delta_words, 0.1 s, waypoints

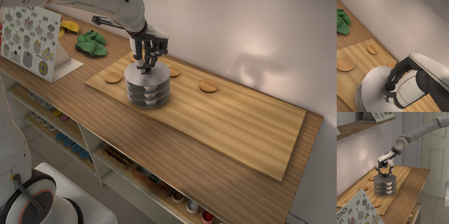R -79 497 757, 1 100 -1, 38 1 92, 36, tips 21 37 177, 34 95 178, 9 95 178, -14 57 94, -30 55 85. Base. Camera 1514, 1 70 71, 100 -1 0

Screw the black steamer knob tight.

R right 0 ccw 9 open 1t500499500i500498500m500500500r500500499l500500500 B500500500
